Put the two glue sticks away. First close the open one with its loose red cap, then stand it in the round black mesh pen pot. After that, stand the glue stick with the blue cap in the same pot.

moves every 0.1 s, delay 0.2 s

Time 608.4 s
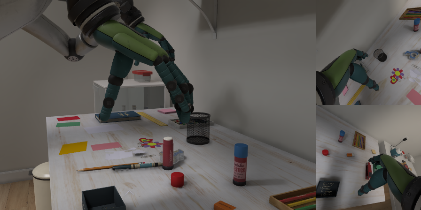C509 R494521354499600500600501502096t515488623i521606624m504606625r487607622l472604602e401512326 L495506497499600500400499497096t515512623i521394624m504394625r487393622l472396602e412494546

hold
Lm500502500
Li498500500m500519499r500511501l500502501
Li496500500m500544485r500542494l502524507
Li495500500m502554462r502563467l506554496
Lm502539457r503549448l507560468
Li498500500m502516471r502521458l505536455
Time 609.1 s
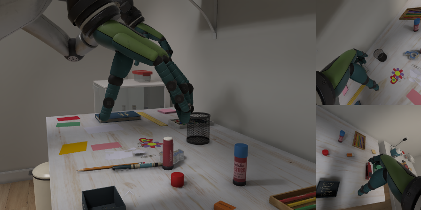C509 R494521354499600500600501502096t515488623i521606624m504606625r487607622l472604602e401512326 L495506497499600500400499497085t515512623i518395624m504430616r487425619l473413608e412494546

Ll501510466
Lm500501494l500499485
Li500501500m500500495r500499495
R496499497500498500500 L501502494500501500500t500494501i500506501r500499496l501499497
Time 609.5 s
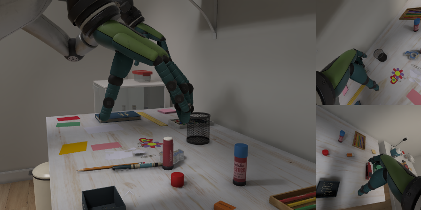C509 R494521354499600500600501502096t515488623i521606624m504606625r487607622l472604602e401512326 L495506497499600500400499497072t515512623i515395624m506456579r490461570l478462564e412494546

R490499494500496500500 L502506484500503500500t500489501i500511501
R482499489500495500500 L504510473500504499500t500488501i500514501l500500499
R476498485500494500500 L505514464500505499500t500487500i500514500
R472496481500494500500 L506516457500505500500t500488500i500513500
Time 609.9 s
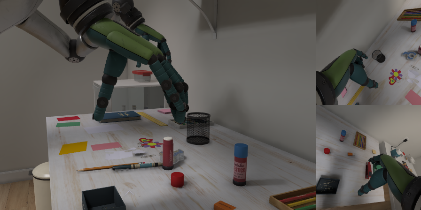C509 R491520352500600500600500506096t515488623i521606624m504606625r487607622l472604602e399512324 L496507492499600501400499500058t515504624i515404625m506456574r490460566l479461560e414495545

R469497480500494500500 L507518453500504500500t500487500i500513500
R470497481500494500500 L508519451500504499500t500488500i500505500
R474497484500494500500 L507519450499505499500t500496500i500504500
R481498488500494500500 L507519451499504499500t500498500
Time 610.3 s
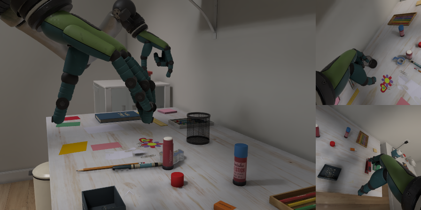C509 R479519344500600500599500515096t515488623i521606624m504606625r487607622l472604602e388513316 L499515473500600501400500507034t515488624i515422625m506456574r490460566l478461560e422502534

R486498491500494500500 L507519451500504499500t500502500i499500500
R492499495501496500500 L508519451500504499500t500492499i500508499m500500499r500500499l501500499
L508519451500505499500t500498500i500501500m501500500r500500499l501500500
L507519451500505499500t500493499i501507499m500500499
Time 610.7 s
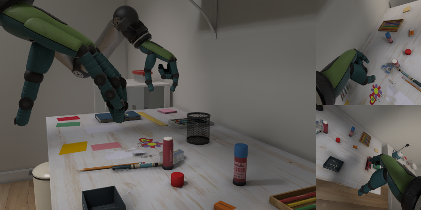C509 R471518339501600500597499524096t515488623i521606624m504606625r487607622l472604602e379511309 L503523451501600500401501514030t515485624i515423625m506456574r490460566l478461560e429509519

L507520451499504499500t500501500i500497500m500500501r500500501
L507522453499504499500
L506526454500504500500
L506530459500504499500e503504472
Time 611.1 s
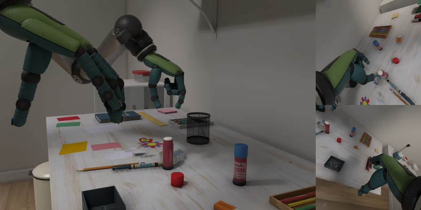C509 R471518339500600500597499524096t515488623i521606624m504606625r487607622l472604602e378511309 L506532430502600500402502521024t515480624i516427625m506456574r490460566l479461559e434512502

L506536463499505499500
L504539471499505499500
L502538480499504499500
L502532490499504499500
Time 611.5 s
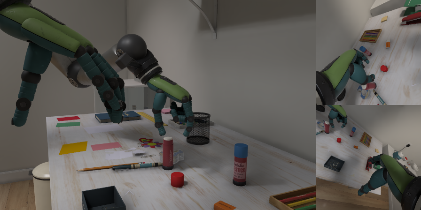C509 R471518339500600500597499524096t515488623i521606624m504606625r487607622l472604602e378511309 L509546412502600500404502528026t515482624i515424625m506456575r490460566l479461560e435514489

L501524497500504499500
L500515499500503499500
L500508500
L500504501
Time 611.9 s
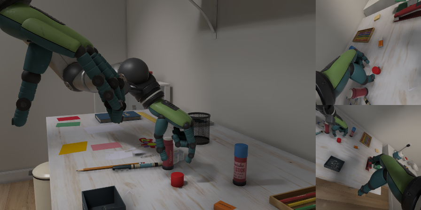C509 R471518339500600500597499524096t515488623i521606624m504606625r487607622l472604602e378511309 L510558408503600499406503533026t515482624i515424625m506456575r490460566l479461560e433517484

hold
L500500500
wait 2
L501505500t500499500
L502513500t500493500i500506500m500500499r500500499l500500499
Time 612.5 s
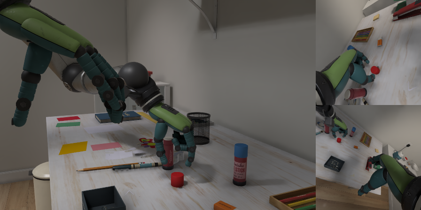C509 R471518339500600500597499524096t515488623i521606624m504606625r487607622l472604602e378511309 L510560408504600499406504534026t515482624i515424625m506456575r490460566l479461560e433517484

L501516499t500498500i500501500l499500500
L501514500t500501500i500501500l500500501
L500511500t500493499i500506499m500500499r500500499l500500499
L500507500t500498500i500501500m500500501r500500501l501500500
